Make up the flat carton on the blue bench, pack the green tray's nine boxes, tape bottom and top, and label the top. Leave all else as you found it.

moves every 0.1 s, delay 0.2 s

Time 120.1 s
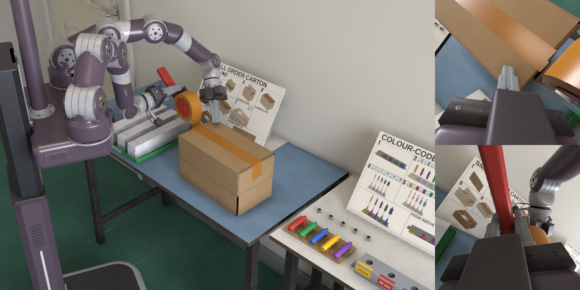C533 R467742732576500564540421453026e418678670 L503763704510576436408532524000e446678723

R505492492503500502500
R505491492503500502500
R506492493502501502500
R506492493503501502500
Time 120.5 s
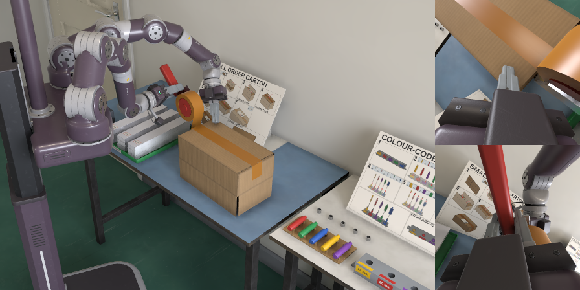C533 R469739729576500565545428447026e420675667 L503763704510576436408532523000e446678723

R506492492503501501500
R506491492503500501500
R506491492502500501500
R506491492502501501500
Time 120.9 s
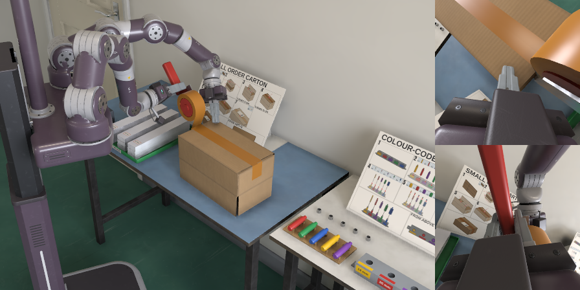C533 R472736726576500564549435442026e422671665 L503763704510576436408532523000e446678723

R505491493502501501500
R501485498503501502500 L497504499
R497477503505501504500 L497499500
R500467500508500506500 L498483503
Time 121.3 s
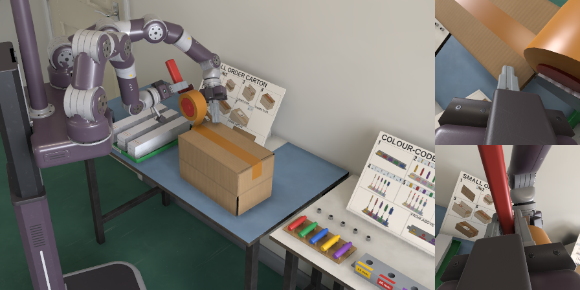C533 R474733724576500565552441439026e423669663 L503763704510576436408532523000e446678723

R506460491509500507500 L498466507
R510456486509500506500 L499456508
R510459485509500505500 L499458506
R506474490506501503500 L499474503
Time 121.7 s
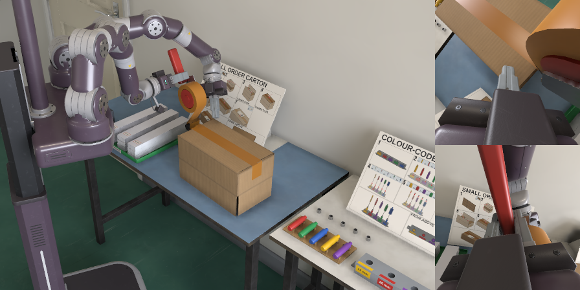C533 R475721723577501564557453433026e422658658 L503756706509576436408531523000e445672723

L499491500500500501500
L500498500
hold
R499498499
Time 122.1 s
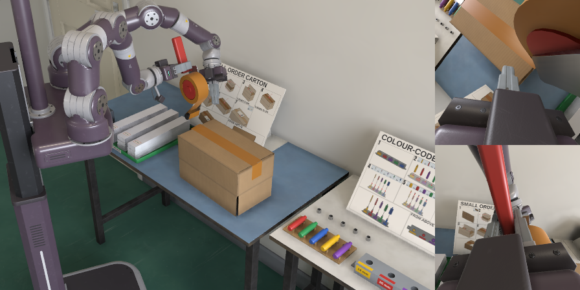C533 R478710719577500564559462429026e422650651 L503745708509577437408530523000e443665724

hold
R499498497 L499499497
R499498497 L499498496
R499498497
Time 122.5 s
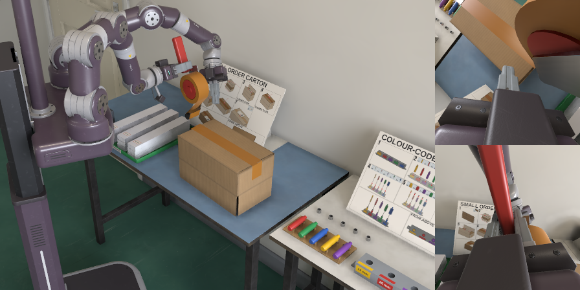C533 R478710719577500564559462429026e422650651 L503744708509577436408530523000e443665724

L499499498
hold
hold
R507505484505502511500
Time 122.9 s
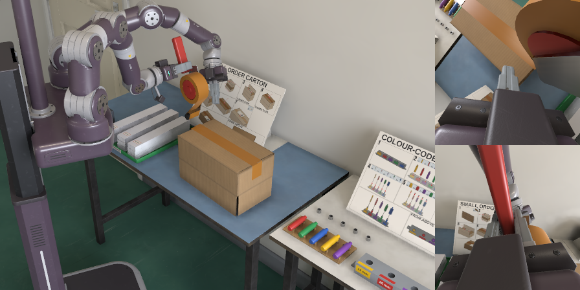C533 R478710719577500564559462429026e422650651 L503744708509577436408530523000e443665723

R514511470510505522500
R516513463512506526500
R515514463512506526500
R515514464512505526500
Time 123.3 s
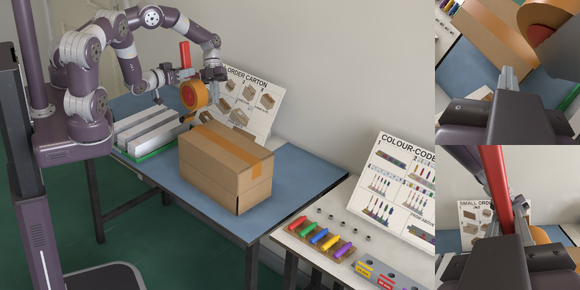C533 R481713711578510561562484423026e423647647 L503744708509576436408530523000e443665723

R515513465512505527500e514486482 Le501502500
R515514465512507527500e517484487 Le501503500
R514514465511508527500e519486488 Le500503500
R514514464511510526500
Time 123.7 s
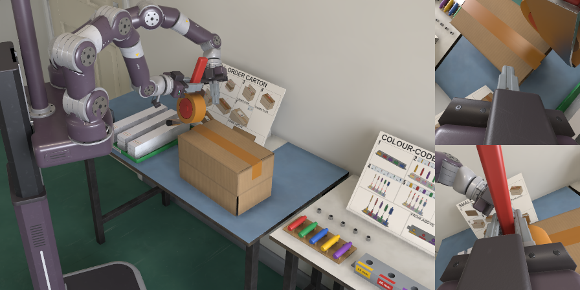C533 R488720696574530560555524420026e427641638 L503744708509577436408530523000e443665723

R514513464510513525500
R514514464509515525500
R514513464508517524500
R516513463507520522500
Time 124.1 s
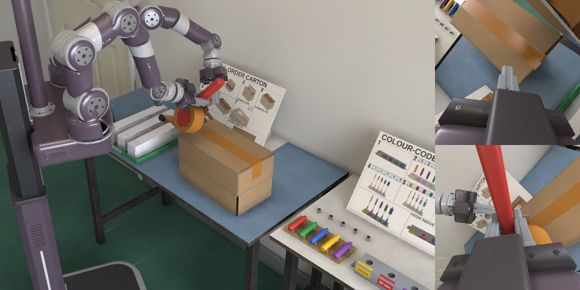C533 R494727681567549555526554420026e433636631 L503744708509577436408530523000e443665723

R516513463506523520500
R515513462506525519500
R514512462506526518500
R514512463505526517500
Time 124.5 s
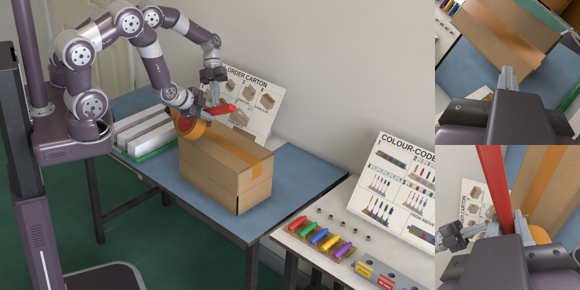C533 R502734663563566540478565428026e439634625 L503744708509577436408530523000e443665723

R514513463505526516500
R514512463506527516500
R513512464506527516500
R513511464506527515500
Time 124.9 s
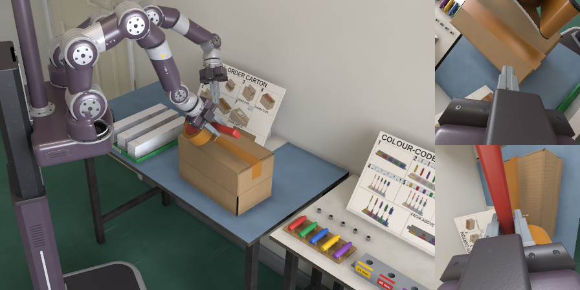C533 R508740647558578523438560450026e444634622 L503744707509577436408530523000e443665723

R512511465506526515500
R511510468505524513500
R511509470505523512500
R508507477504518510500
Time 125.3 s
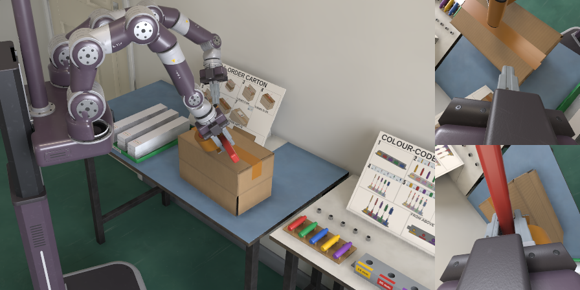C533 R514746632545588510413547484026e452636618 L503744707509577436408530523000e443665723

R505504486502512506500
R504501491501509504500
R502501493501508503500
R501502492502508503500
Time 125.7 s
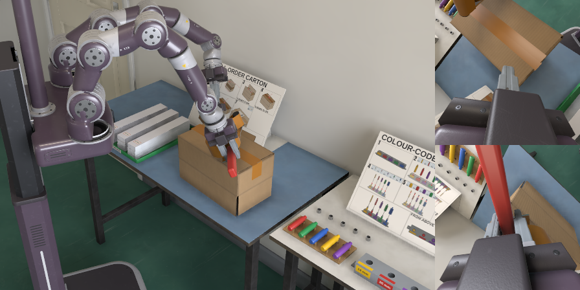C533 R517749624537593505407537503026e456638615 L504744707509577436408530523000e443665723

R501502492502507504500
R501501493503507504500
R503503490503510505500
R507506480504517508500
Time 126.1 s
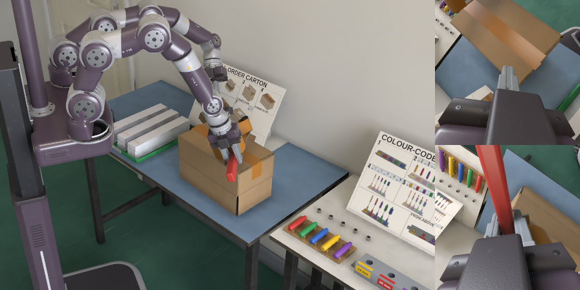C533 R519751620532595503406531516026e459640613 L503744707509577436408530523000e443665723

R510509470504524512500
R512510466504527513500
R512510466503527513500
R511510466502528513500
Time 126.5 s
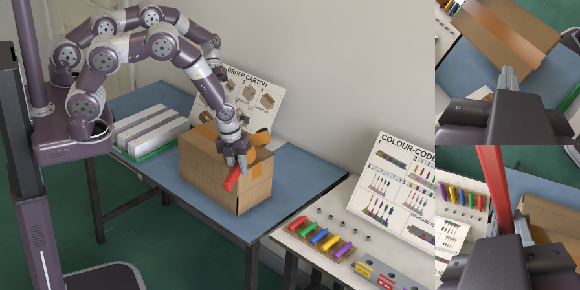C533 R522754610519598500411517542026e465644610 L503744707509577436408530523000e443665723

R509508470501524511500
R505503483501513505500
Re517492495
Re515487499
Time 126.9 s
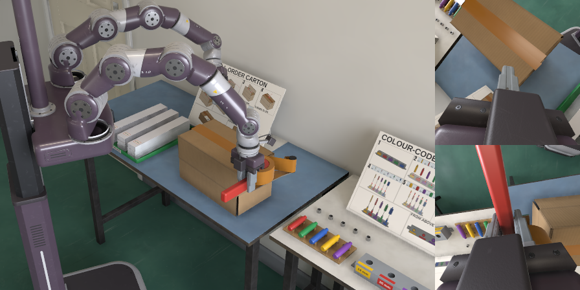C533 R527759596500600499431500573026e475656601 L504744707509577436407530523000e443665723

R498497502501500499500
hold
Re515488499
hold
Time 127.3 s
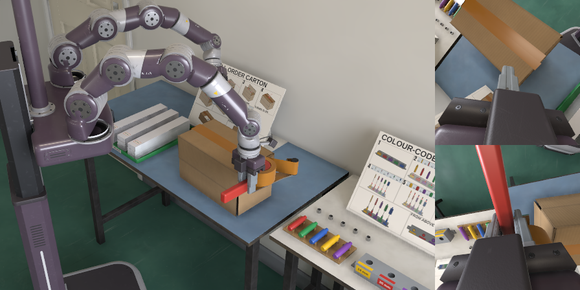C533 R527759596500600499431501573026e475655601 L503744707509577436408530523000e443665723

hold
R498497502
R499497503
R499498503
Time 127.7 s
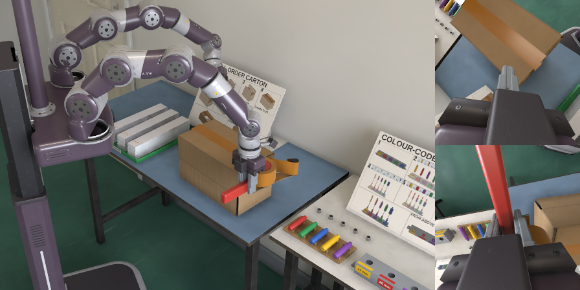C533 R527759596500600500431501573026e475656601 L504744707509577436408530523000e443665723

hold
hold
hold
B502498503
B507490514
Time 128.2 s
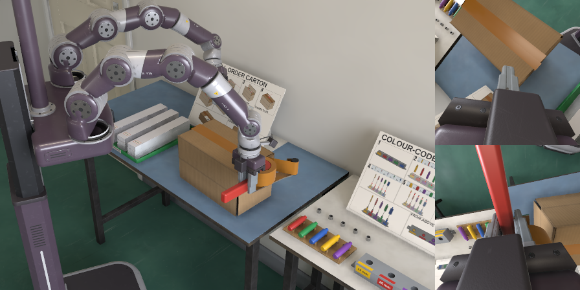C533 R527760597500600499431501573026e475656602 L504744707509577436408530523000e443665723

B516480530
B524470546
B531462557
B536456565
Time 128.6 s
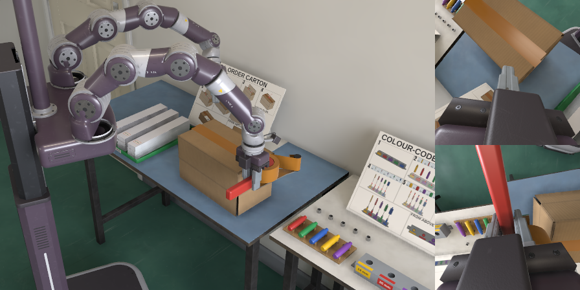C533 R533759602501600499428501570026e482656603 L504744711512576437407530519000e444665723

B539454569
B537456568
B534460563
B527467551
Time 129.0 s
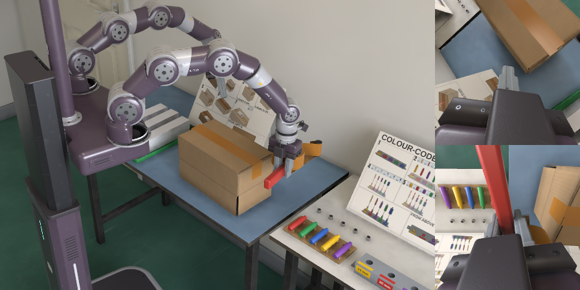C533 R560760620500600500417500555026e508656613 L512745722523577440405530502000e449665724

B520475537
B511487520
hold
hold
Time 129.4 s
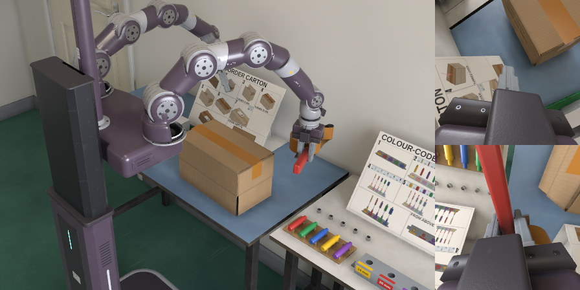C533 R580760642500600499409500541026e530655627 L516745735532577445406530486000e453664726

hold
hold
hold
hold
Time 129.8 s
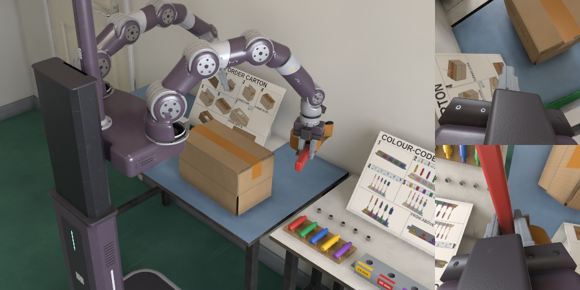C533 R579759643501600500409501540026e530655627 L514744735533577445406530486000e453665726

hold
hold
R496517513
R495539527
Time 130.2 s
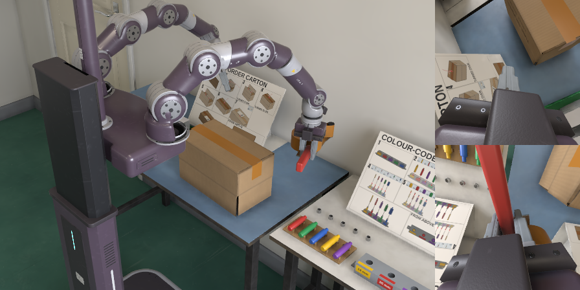C533 R580760642500600500409500541026e530656627 L516744735533577445406530486000e453665726

R495549533
R496548535502500499500
R495547534
R494543530
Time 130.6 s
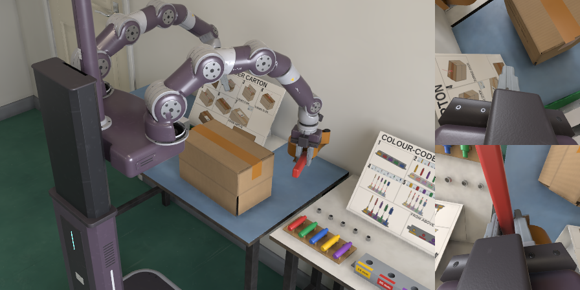C533 R579773651500600499409500541026e533668633 L515744735533577445406530486000e453665726

R495526519
R498508508 L498499499
hold
hold
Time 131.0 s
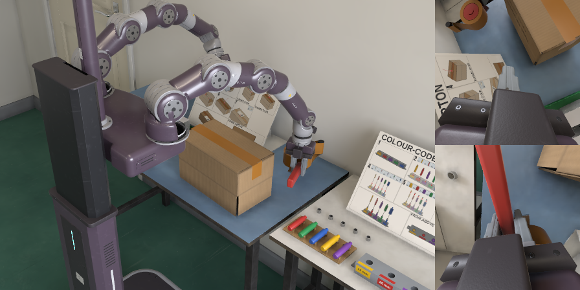C533 R578792664500600499409501541026e533685641 L515744735533577445406530486000e453665726

R499511500
R499524500
R498529500
R499525500
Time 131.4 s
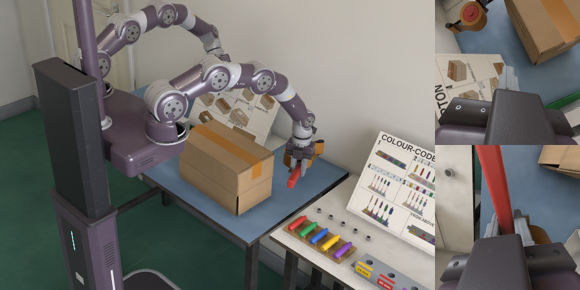C533 R578793664500600500409500541026e533687641 L515744735533577445406530486000e453665726

R498518500
R499511500
R499508500
R499508500
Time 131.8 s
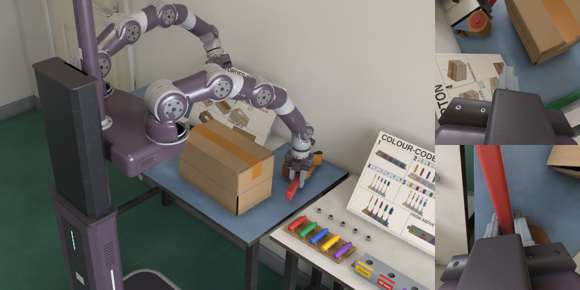C533 R578805664500600500409500541026e533699641 L515744735533577445406530486000e453665726

R499504500
hold
hold
R497501498497500501540
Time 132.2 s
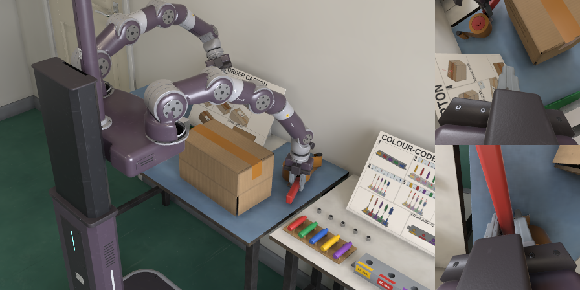C533 R578809664501600502409500541026e533702640 L515744735533577445406530486000e453665726

R498501498498500501540
R499500499499500500540
R499498500499500500515
R498498500
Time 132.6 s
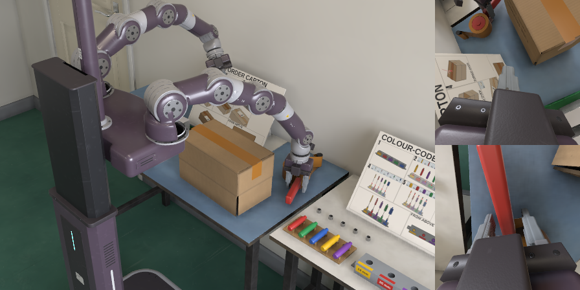C533 R578809664500600501409500541075e533703640 L515744735533577445406530486000e453665726

hold
hold
hold
R499496499
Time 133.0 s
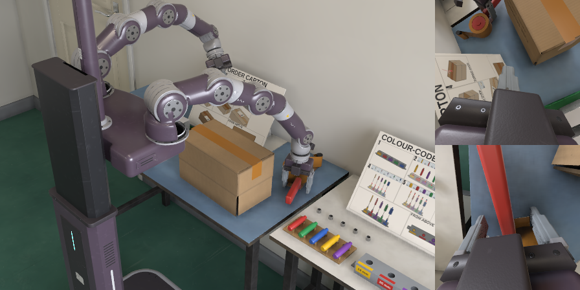C533 R578809664500600500409500541080e533703641 L515744735533577445406530486000e453665726

R499484499
R499471500
R499464500
R498466500
R499478499500500500500
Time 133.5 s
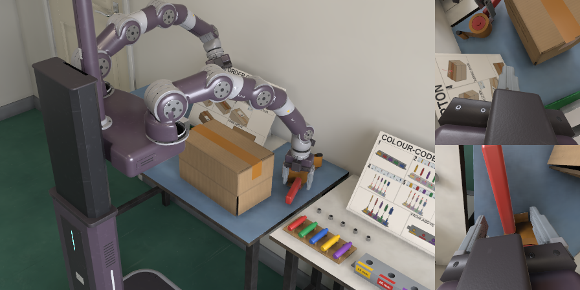C533 R578803664500600500409500541080e534697641 L515744735533577445406530486000e453665726

hold
hold
hold
R517496502503488491500 L481511505495494501540
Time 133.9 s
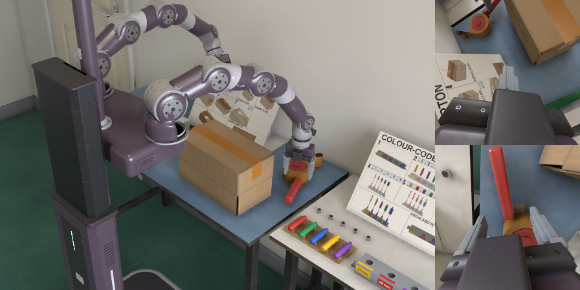C533 R578794664501600500409500541080e533688641 L515744735533577445406530486000e453665726

R535493505507477482500 L464523511491488503540
R542489505506472478500 L456528514489485503540
R543485504504472475500 L457527514488485503540
R542482503501473474500 L458527514488486504500
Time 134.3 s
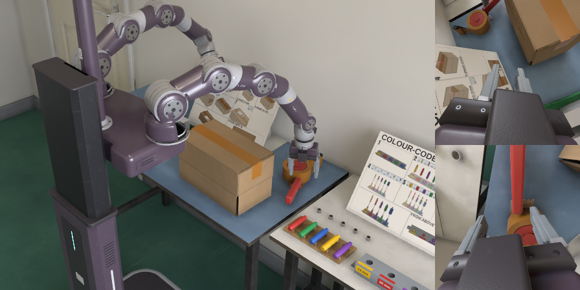C533 R585793664512599506404510526080e534687639 L508749737536574443407527476040e449666730

R541480502499475473500 L458528514489486504500
R541476500496476472500 L458528514489485504500
R539473498494477472500e504499492 L458527514489485503500
R537469497492478471500 L458528514489486503500
